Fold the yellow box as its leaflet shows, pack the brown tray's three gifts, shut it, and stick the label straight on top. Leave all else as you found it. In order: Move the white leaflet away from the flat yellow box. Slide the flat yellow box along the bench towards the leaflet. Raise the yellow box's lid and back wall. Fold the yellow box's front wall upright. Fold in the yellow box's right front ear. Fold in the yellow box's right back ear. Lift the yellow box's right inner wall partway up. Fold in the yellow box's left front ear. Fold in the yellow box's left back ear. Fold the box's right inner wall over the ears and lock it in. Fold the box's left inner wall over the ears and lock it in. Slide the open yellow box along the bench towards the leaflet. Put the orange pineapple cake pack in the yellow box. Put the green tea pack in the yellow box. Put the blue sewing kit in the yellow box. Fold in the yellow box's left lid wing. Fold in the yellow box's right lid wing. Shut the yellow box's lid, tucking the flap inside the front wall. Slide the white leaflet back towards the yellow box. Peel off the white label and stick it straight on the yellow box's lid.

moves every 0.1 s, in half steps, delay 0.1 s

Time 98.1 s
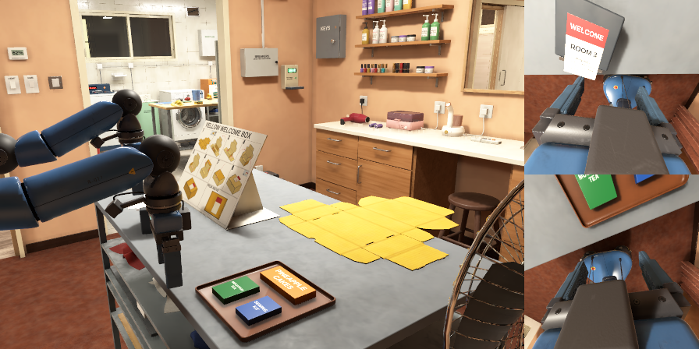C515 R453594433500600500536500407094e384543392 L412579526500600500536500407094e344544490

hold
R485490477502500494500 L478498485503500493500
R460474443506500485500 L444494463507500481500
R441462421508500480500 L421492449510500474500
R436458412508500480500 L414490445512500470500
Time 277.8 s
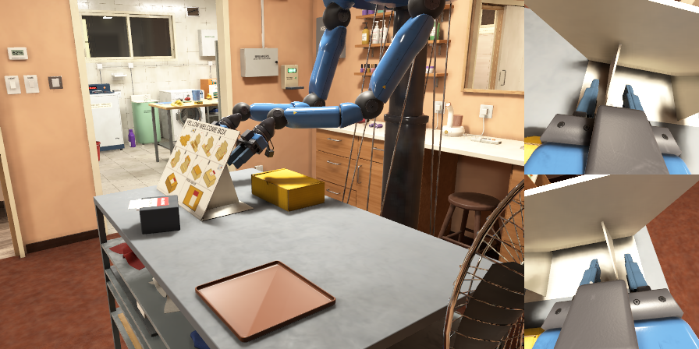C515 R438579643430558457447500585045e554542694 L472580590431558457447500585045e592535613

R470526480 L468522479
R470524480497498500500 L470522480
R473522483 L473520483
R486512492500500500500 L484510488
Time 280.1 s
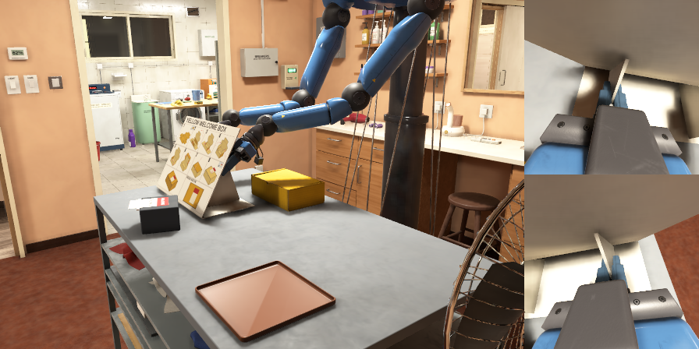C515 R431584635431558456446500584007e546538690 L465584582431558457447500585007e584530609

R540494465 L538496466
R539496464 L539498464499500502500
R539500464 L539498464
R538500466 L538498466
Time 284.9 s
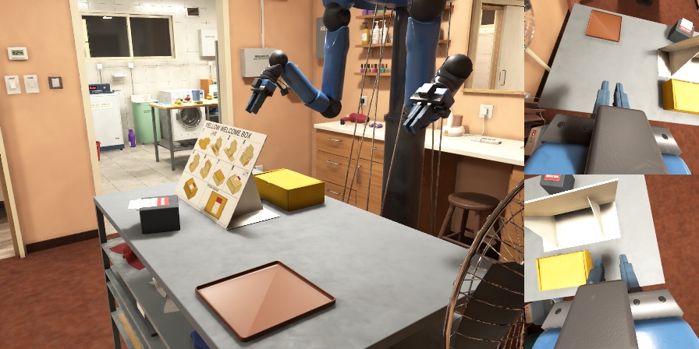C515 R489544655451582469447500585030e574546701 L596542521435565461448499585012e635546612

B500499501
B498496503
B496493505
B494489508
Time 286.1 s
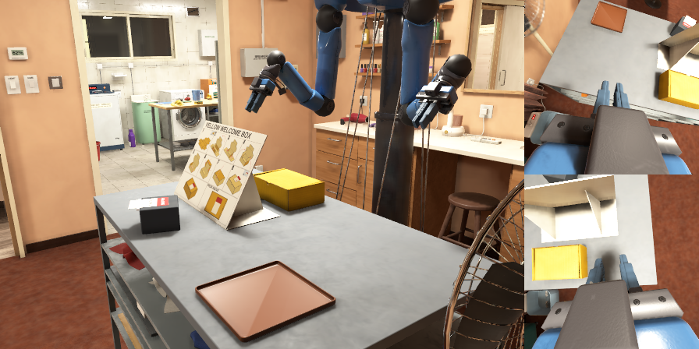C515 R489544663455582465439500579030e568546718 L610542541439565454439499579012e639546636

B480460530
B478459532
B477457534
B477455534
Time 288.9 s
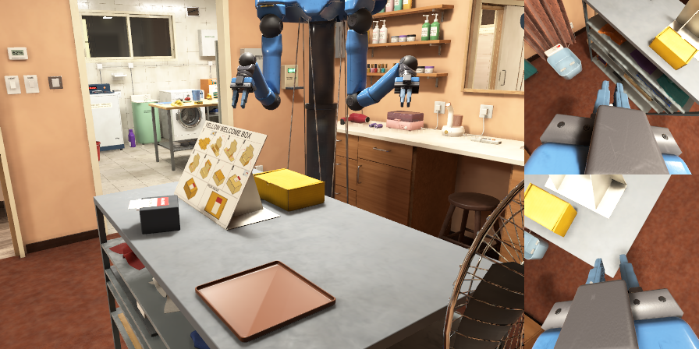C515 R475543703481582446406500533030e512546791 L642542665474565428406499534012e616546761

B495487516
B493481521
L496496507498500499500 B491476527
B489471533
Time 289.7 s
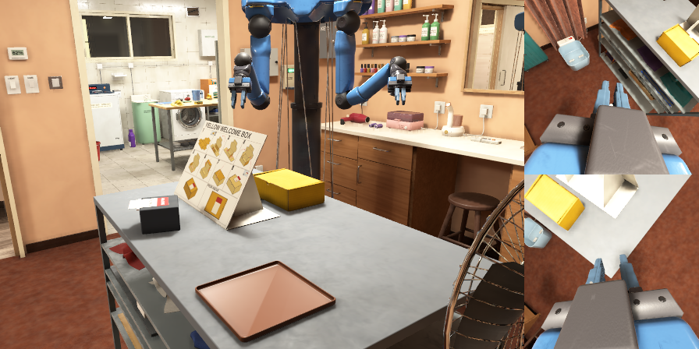C515 R474543701490582443402500518030e497546795 L646542691486564425402500519012e604546781

B485455552
B484453554
B483451556
B483451556
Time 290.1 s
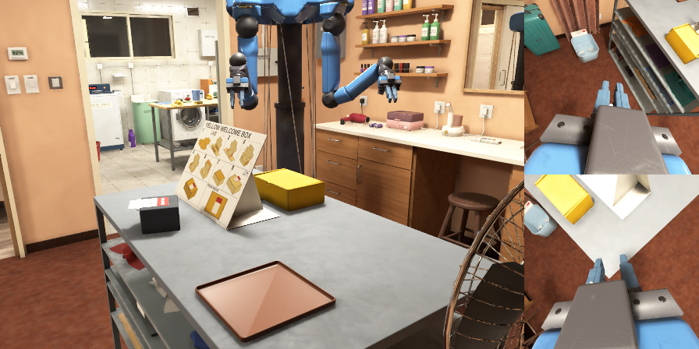C515 R474543700499582442400500502030e482546795 L645542717498564423400500503012e589546799

B484451556
B484452555
B484453553
B485455551
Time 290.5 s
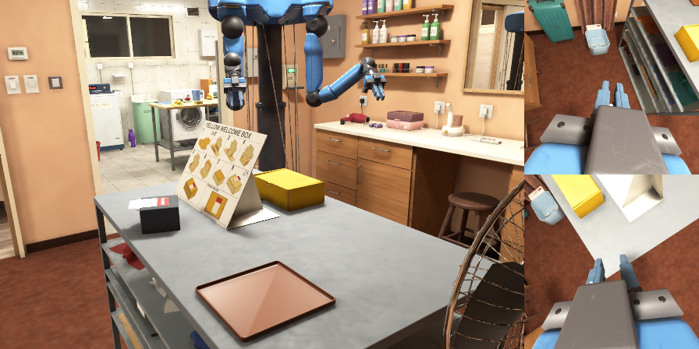C515 R474543698509582443401500485030e465546793 L639542744511564424401500485012e570546816

B486457549
B486461545
B487464541
B489468536
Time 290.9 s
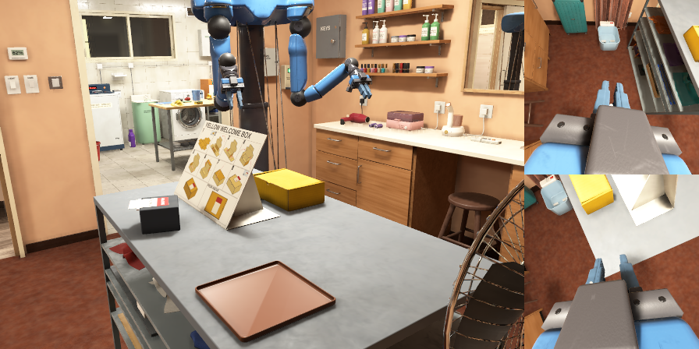C515 R473544696518582445405500470030e451546789 L630542767523564427405500470012e551546827

B490473531
B492478526
B494483520
B495488514
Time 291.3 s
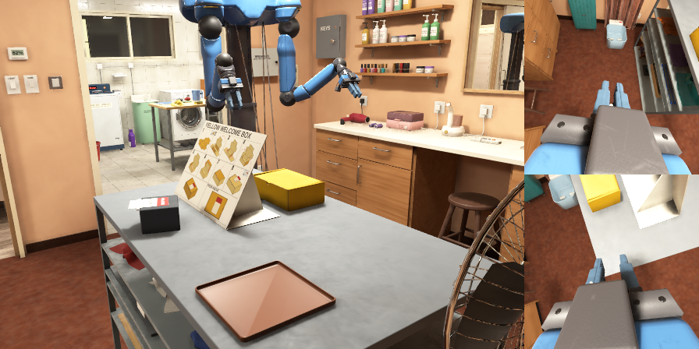C515 R473544695524582447409500460030e440546785 L621542782531564430408500460012e536546834

B497493508
B499496505
B500492509
B501483519
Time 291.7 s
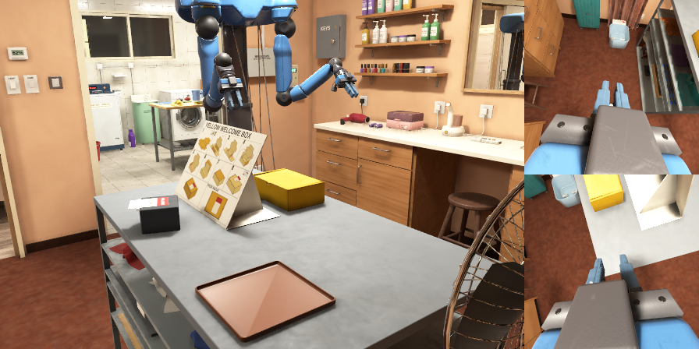C515 R474543694525582448410500457030e438546783 L620542786532564431409500458012e532546835

B501472530
B502463540
B503455548
B503450555
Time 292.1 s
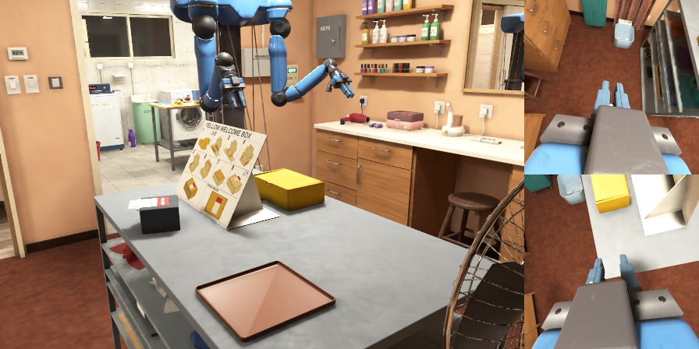C515 R477543689530582451415500448030e431546771 L612542795539564434414500449012e518546834

B503447559
B504446560
B505448559
B504451556
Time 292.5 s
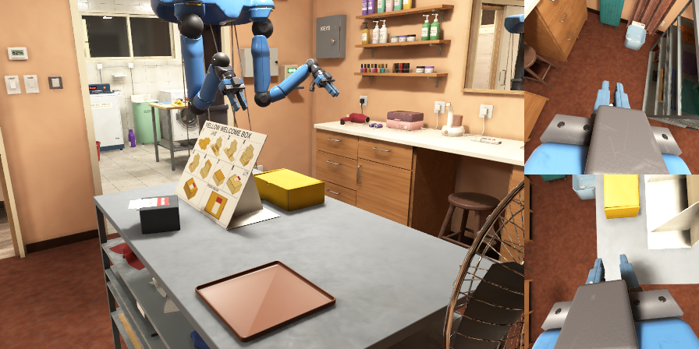C515 R481543679538582456424500435030e423546756 L597542806549564441423500436012e501546830

B503455551
B502461543
B502469534
B501479523
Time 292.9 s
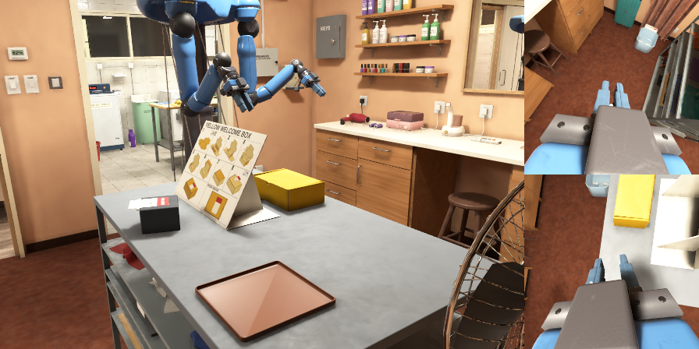C515 R487544671544582463435500424030e419546738 L582542814558564450435500424012e483546824

B500490512
hold
hold
hold
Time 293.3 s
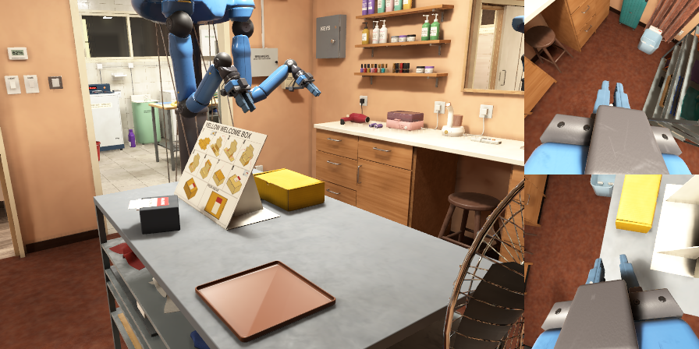C515 R489544669546582465439501421030e418546733 L578542816560564453438500421012e478546821

hold
hold
hold
hold
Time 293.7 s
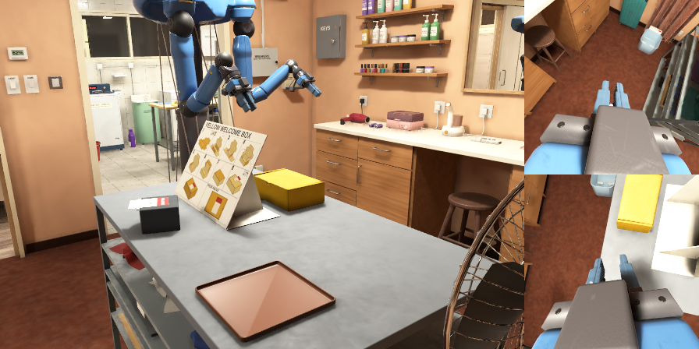C515 R489543670546582465439500421030e418546733 L578542817560564453438500422012e479546822

hold
hold
hold
R500504500 L500502500
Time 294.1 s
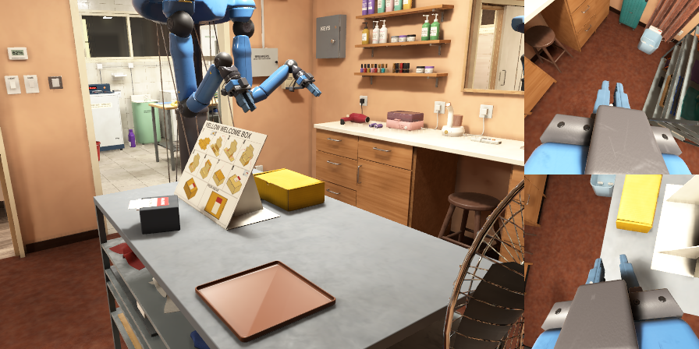C515 R489544670546582465439500421030e418546733 L578542816560564453438500422012e478546821

R499514498e500514500 L499512498e500514500
R499526498e502530499 L499526498e500530500
R500538500e500540500 L500538500e500540500
R500546500e495542503 L500548500e496540498
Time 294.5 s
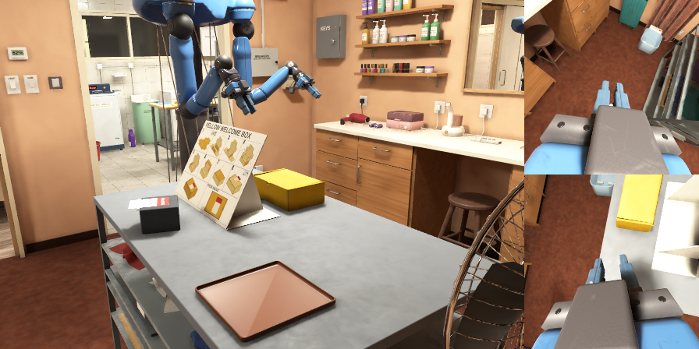C515 R489547669546582465439500421030e417549733 L578545816560564453438500422012e478549821

R500550500e494542506 L500552500e493540497
R500544500e498540501 L500544500e497540499
R500538500e500540500 L500536500e501540502
R500536500e502540499 L500536500e503540501
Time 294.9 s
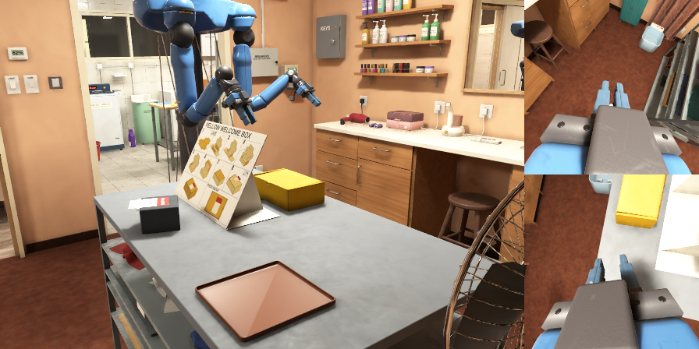C515 R489559669545582465439500421030e417560734 L578557816560564453438500422012e478560821

R500540500e500540500 L500542500e500540500
R500540500e500540500 L500542500e500540500
R500538500e502540499 L498536501e500540500
R500540500e500540500 L498538501e500540500
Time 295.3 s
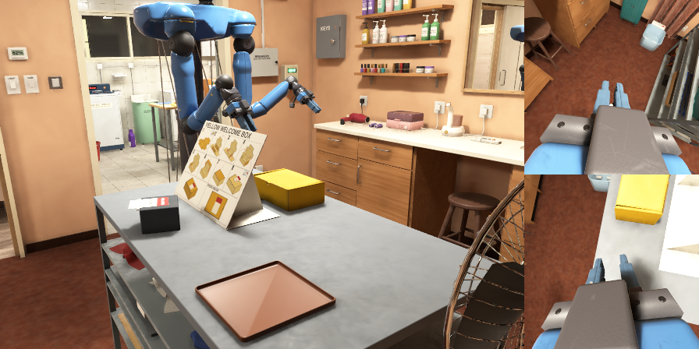C515 R489567669546582465439500421030e417567734 L578565816560564453438500422012e477567821

R500540500e500540500 L500540500e500540500
R498538501e502540499 L500538500e503540501
R500532500e505540497 L500532500e506540501
R500522500e507536493 L500522500e507536503
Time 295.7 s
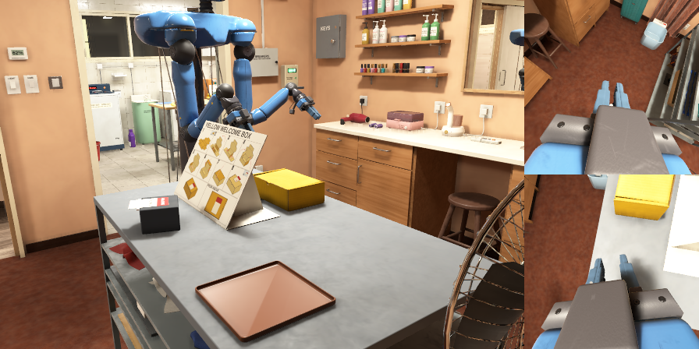C515 R489577670545582465439500421030e417578734 L578575816560564453438500422012e478578821

L500510500
L500502500
hold
hold
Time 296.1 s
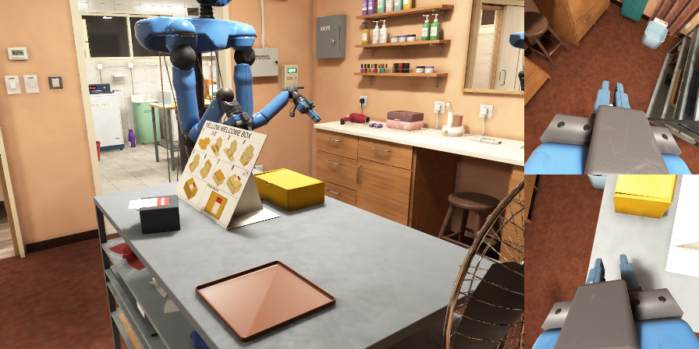C515 R489578669546582465439500421030e418580733 L578577816560564453438500422012e479581822

R500502500
hold
B504498508
B510496521
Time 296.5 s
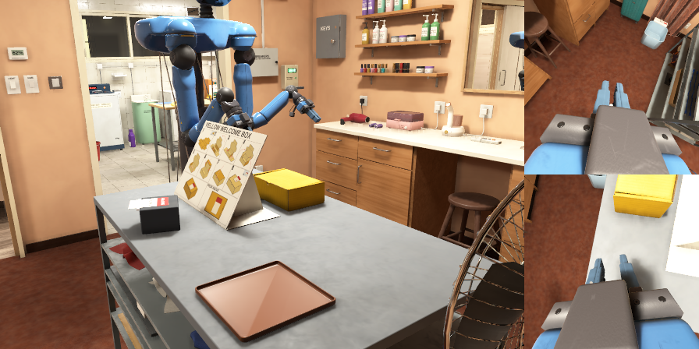C515 R490578669546582465439500421030e418580733 L578577817560564453438500421012e478581821

B513495528
B510496521
hold
hold
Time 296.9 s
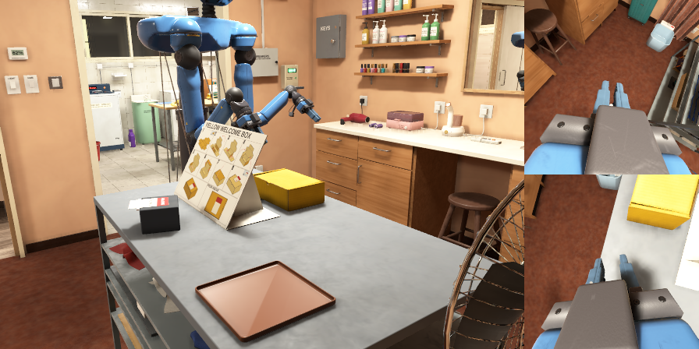C515 R501579669547582468444500417030e424580728 L579577821563565457443500418012e479581820

hold
hold
hold
hold
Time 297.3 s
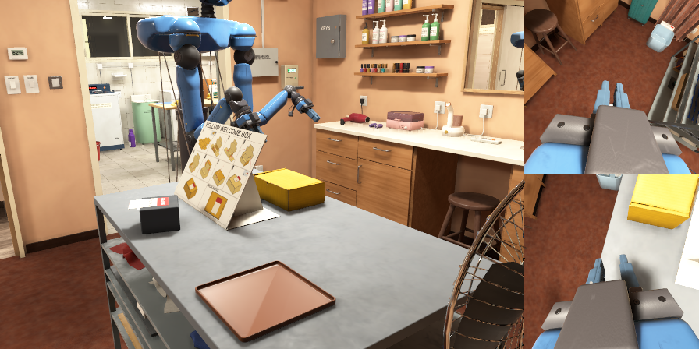C515 R499578670548582468444500417030e424580728 L578577823563564457443500418012e479581820

hold
hold
hold
R459496489511506482500
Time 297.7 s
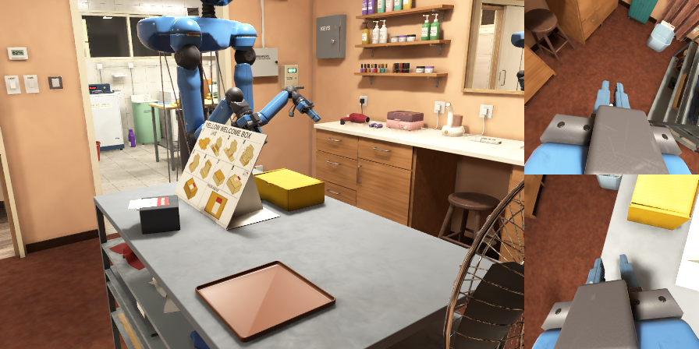C515 R500579669548582468444500417030e424580728 L579577822563564457443500418012e479581820

R422494475524510466500
R411492472527512459500
R413492471526514460500
R415492472527514462500
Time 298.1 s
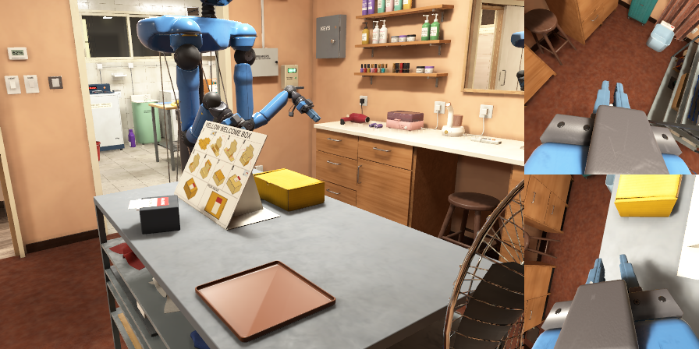C515 R481577664567570478442532426030e417580738 L578577822563564457443500418012e479581820

R415492472527512462500
R412492470528512461500
R404492465531514457500
R398492459532516454500
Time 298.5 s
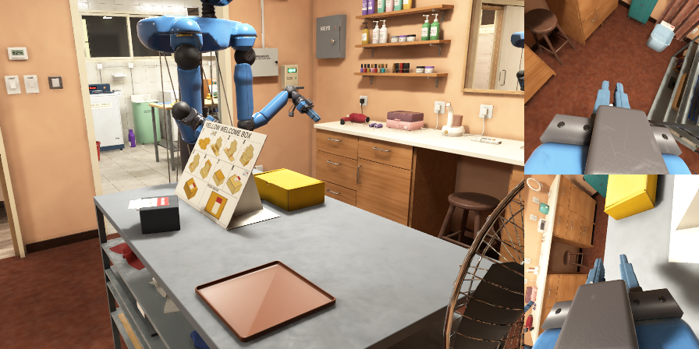C515 R461575657585550484451565442030e420580738 L579577822563564457443500418012e479581820

R398494454532516452500
R398496450532518452500
R399502443527524462500
R401508434520532475500
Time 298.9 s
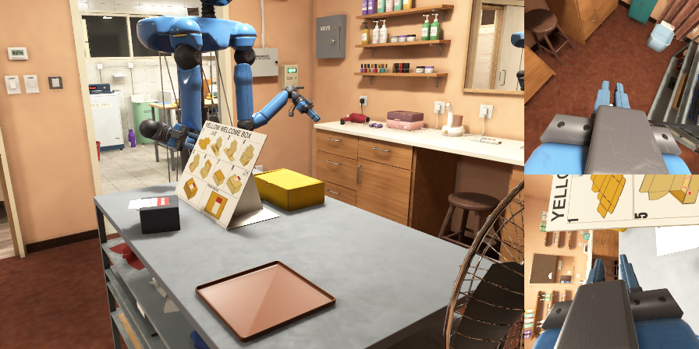C515 R441574647595524480469588463030e419581730 L579577822563564457443500418012e479581820

R402514429512540489500
R403520422507548501500
R406524415506552503500
R410528411506552503500
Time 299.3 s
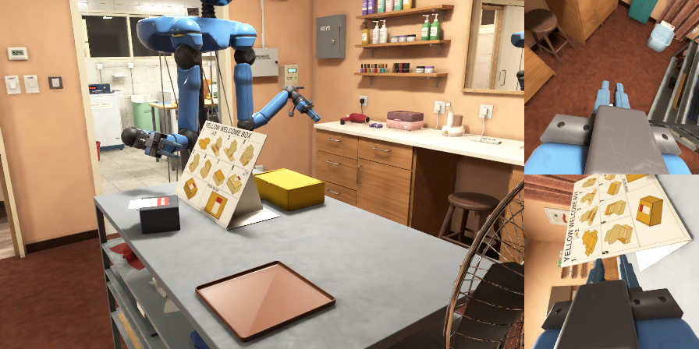C515 R419577631586519452468593480030e414580724 L579577822563564457443500418012e479581820

R415530403506556503500
R423528397506558503500
R436524391506554499500
R449518386504550491500
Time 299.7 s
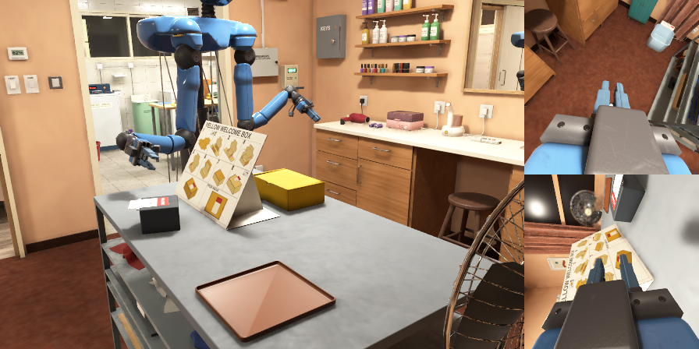C515 R399583607556522420464593501030e411579720 L579577822563564457443500418012e479581820

R470512382500542484500
R488506378497534479500
R506502377497528474500
R517498380497526474500
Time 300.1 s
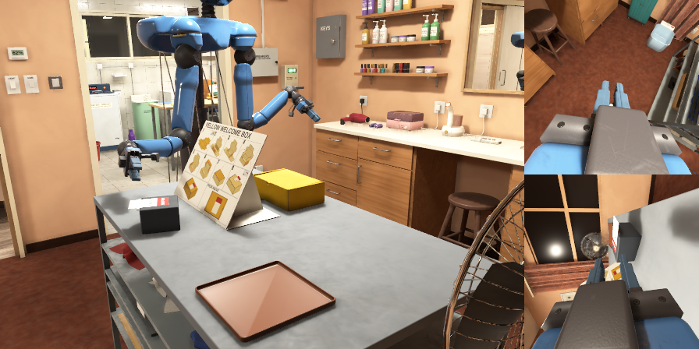C515 R394585581535514408481598507030e408576707 L579577822563564457443500418012e479581820

R523496382497528474500
R523496390496526477500
R520498434498516488500
R512500477
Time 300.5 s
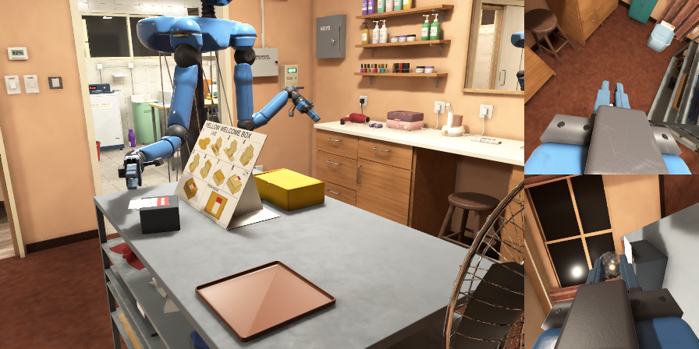C515 R397584560521507403498600506030e408572695 L579577822563564457443500418012e479581820

hold
R504496500
R503502498
R505522488
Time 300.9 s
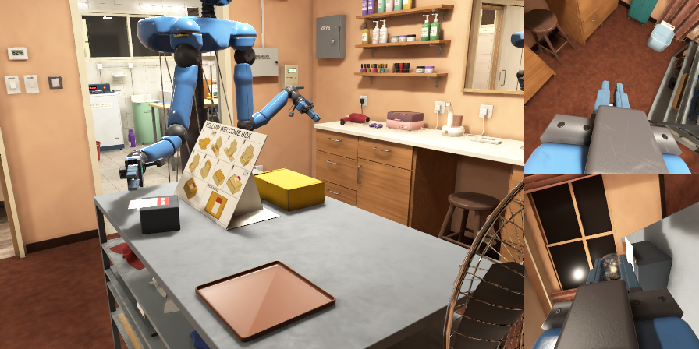C515 R398584559520507402499600506030e408571693 L579577822563564457443500418012e479581820

R506542478502498499500
R506548474
R506542474
R507526471
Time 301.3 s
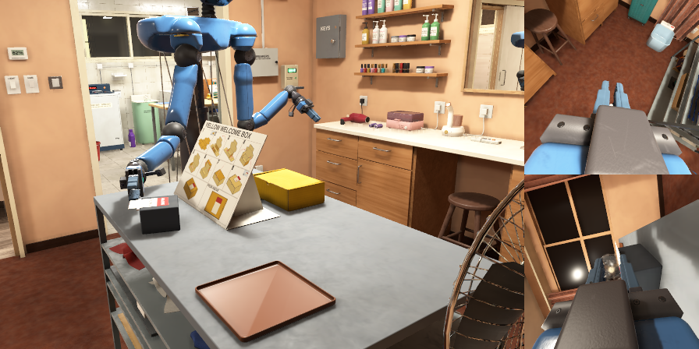C515 R399593554521507403499600507030e407568687 L579577822563564457443500418012e479581820

R507510468
R509504467
R507506468
R504504479
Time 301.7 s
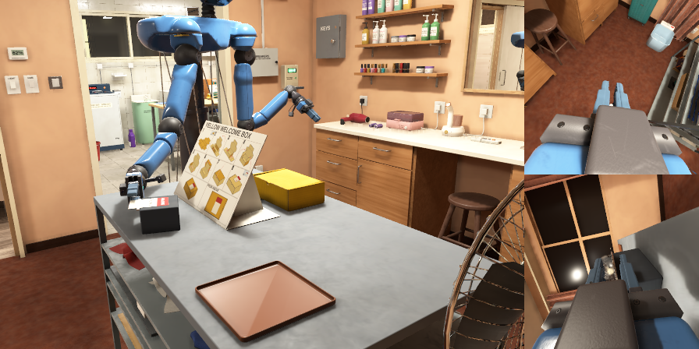C515 R401596546521507403499600507030e406559675 L579577822563564457443500418012e479581820

hold
hold
R499498503500500500470
hold
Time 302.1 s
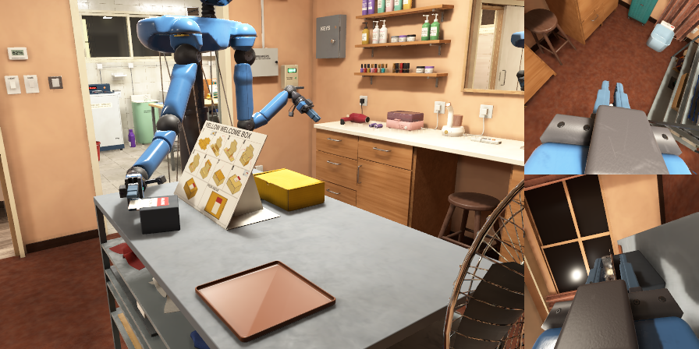C515 R401596546521507403499600507030e406558674 L579577822563564457443500418012e479581820

R500500500
hold
hold
hold
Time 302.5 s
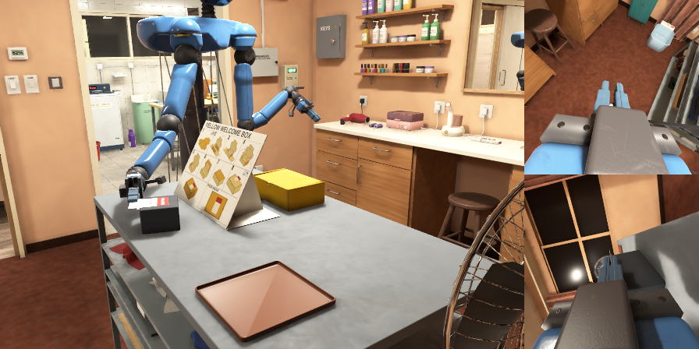C515 R401596546521507403499600507000e406558673 L579577822563564457443500418012e479581820

hold
hold
R495484498
R487466498
R480454497
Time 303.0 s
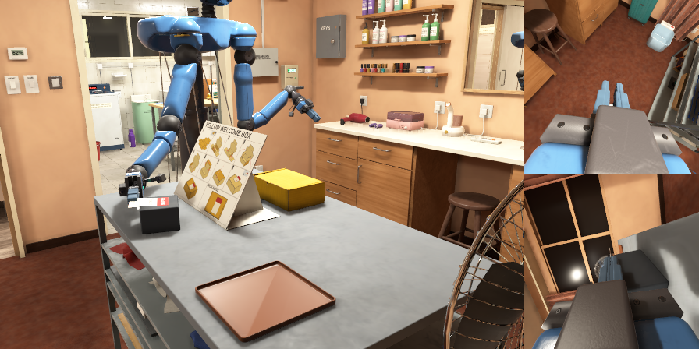C515 R401593545521507403499600507000e406558674 L579577822563564457443500418012e479581820

R482450496
R479446496
R482442501500498500500
R511440528498488497500
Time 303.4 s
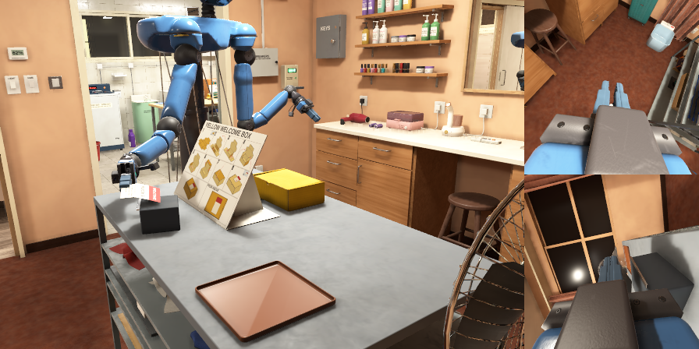C515 R396580545522507403499600507000e404561678 L579577822563564457443500418012e479581820

R544438558499480494500
R558436573498476492500
R562434577498474492500
R563434579500474491500
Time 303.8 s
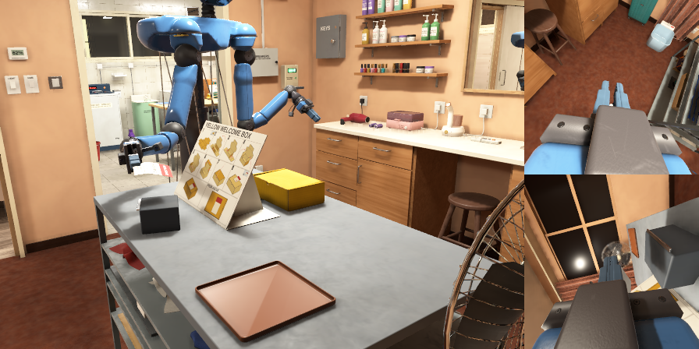C515 R405568557536505407502600507000e406568687 L579577822563564457443500418012e479581820

R562434577500474491500
R562434577497474490500
R562434577497472490500
R563434579498472492500
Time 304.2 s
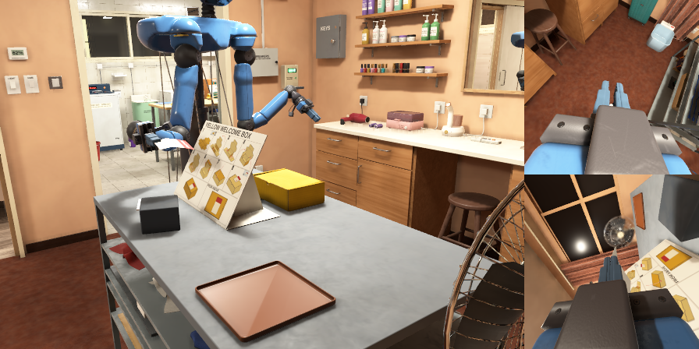C515 R419554575552502415508599507000e409573698 L579577822563564457443500418012e479581820

R563432579498472492500
R564434581499472489500
R564438581499470489500
R567440582497470490500
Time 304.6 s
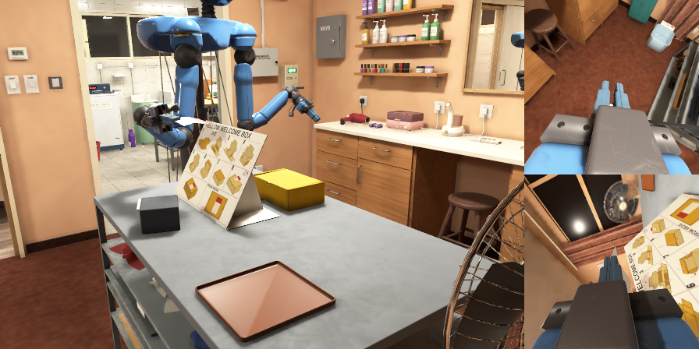C515 R432540592568498427512599509000e411576704 L579577822563564457443500418012e479581820

R569444585497468490500
R573448588499466489500
R574452587499466489500
R575460588494470497500
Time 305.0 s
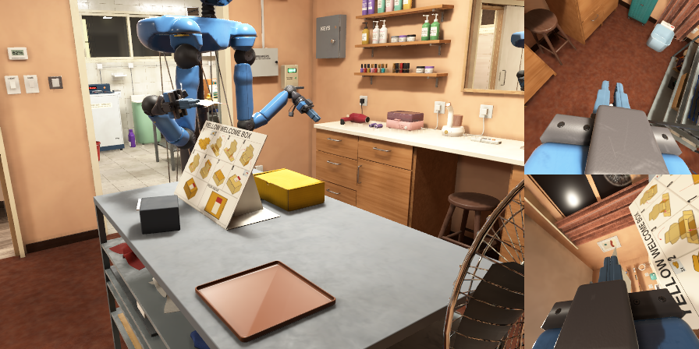C515 R449527613584491447518598512000e414577709 L579577822563564457443500418012e479581820

R578470589489472504500
R580480588484474509500
R582490587481474511500
R583504586482474513500
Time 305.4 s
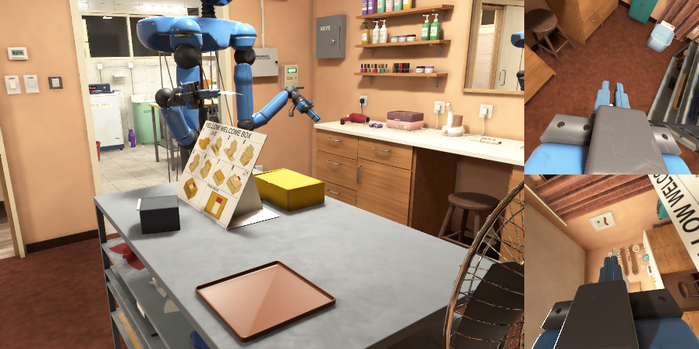C515 R465522630592492462511599506000e417578712 L579577822563564457443500418012e479581820

R584514583482474513500
R586526582482474513500
R585534581482474513500
R581538578482474513500
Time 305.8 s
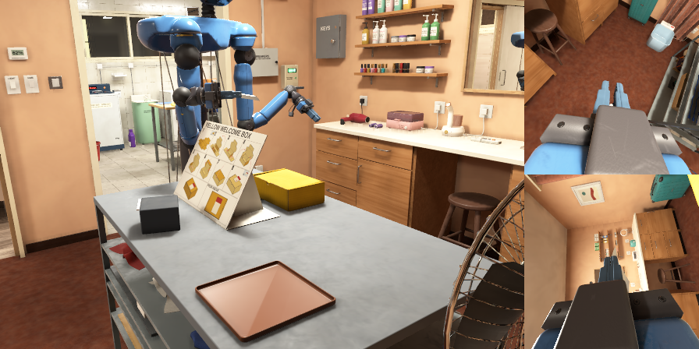C515 R483527648598497480501600494000e420580720 L579577822563564457443500418012e479581820

R580544576483474514500
R578548577489468509500
R577550578496462505500
R576552577499458503500
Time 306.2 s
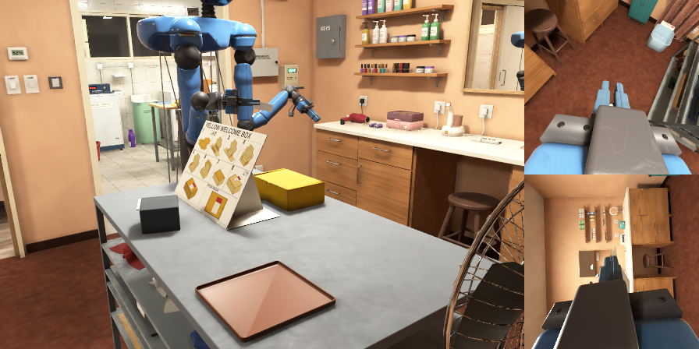C515 R501536665600504501496598483000e421580726 L579577822563564457443500418012e479581820

R573556576501454502500
R570560575503454501500
R569562573503456501500
R566562573504458502500
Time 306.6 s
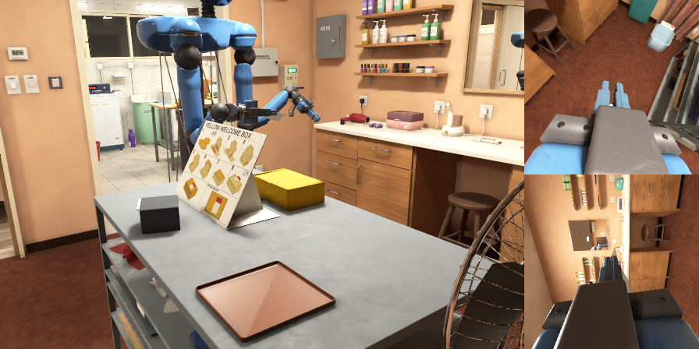C515 R517549681594506533500599484000e424580724 L579577822563564457443500418012e479581820

R566562573504458502500
R565564571503458501500
R563564570503458501500
R564564567503456501500
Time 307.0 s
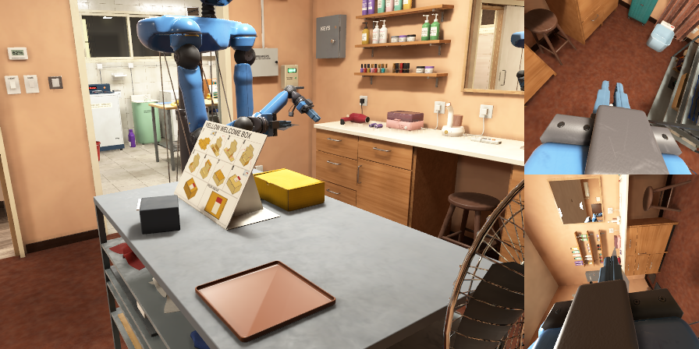C515 R531563697579506561503599487000e431579719 L579577822563564457443500418012e479581820

R560560565503460501500
R538538543503474501500
R513512515
hold
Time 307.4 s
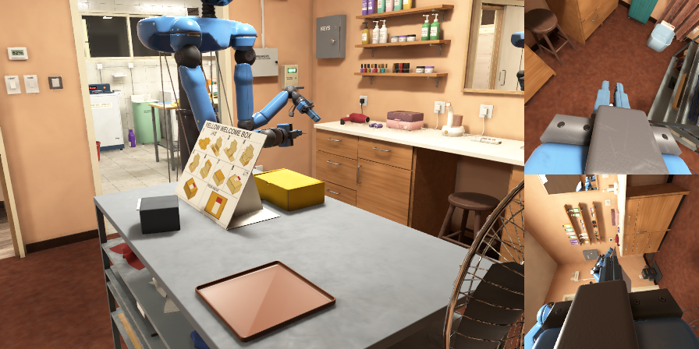C515 R542574708562505578505599490000e443575713 L579577822563565457443500418012e479581820

hold
hold
hold
R500492500e500492500 L502492499e500492500
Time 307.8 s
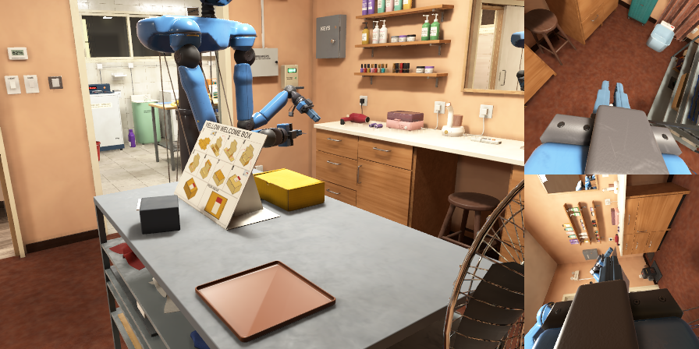C515 R541574708563505578505599490000e443575713 L578577822563564457443500418012e479581820

R500478500e500478500 L500478500e500478500
R500466500e500466500 L498466501e500466500
R498466501e500466500 L498466501e500466500
R498476501e500476500 L500476500e500476500
